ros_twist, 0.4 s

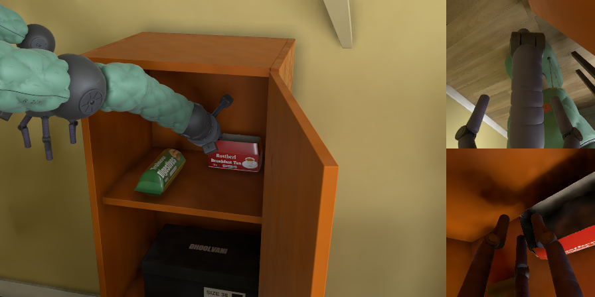R 750 -407 80, 88 4 -47, 2 -100 -4, 34. L 486 -95 112, 0 0 -100, 0 -100 0, 102. Camera -387 -696 521, 90 20 -38, 22 -97 1

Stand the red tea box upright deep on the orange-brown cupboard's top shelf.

right_twist: {linear: {x: 0.002, y: -0.001, z: -0.003}, angular: {x: 0.01, y: -0.02, z: 0.00}}
right_gripper: {position: 0.010}
left_twist: {linear: {x: 0.000, y: 0.000, z: 0.000}, angular: {x: 0.00, y: 0.00, z: 0.00}}
left_gripper: {position: 0.102}
